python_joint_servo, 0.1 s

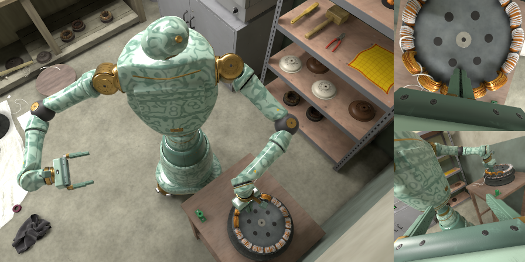R joints 24 72 -25 86 -71 122 -131, 350 -346 319, -22 96 -18, 97 20 -13, 110. L joints 65 46 -79 95 82 -97 -65, 512 286 121, 23 18 -96, 56 -83 -2, 3. Torso joints 403. Base. Camera 809 109 1380, -48 -1 -88, 6 100 -5
right.servo_j([0.424, 1.250, -0.428, 1.498, -1.231, 2.134, -2.282])
right.gripper.move(0.110)
left.servo_j([1.138, 0.798, -1.381, 1.658, 1.423, -1.698, -1.137])
left.gripper.move(0.003)
torso.move(0.403)
base.move(0.000, 0.000, 0.000)

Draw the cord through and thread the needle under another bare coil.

right.servo_j([0.426, 1.249, -0.428, 1.498, -1.232, 2.134, -2.280])
left.servo_j([1.133, 0.798, -1.382, 1.653, 1.421, -1.694, -1.142])
left.gripper.move(0.000)
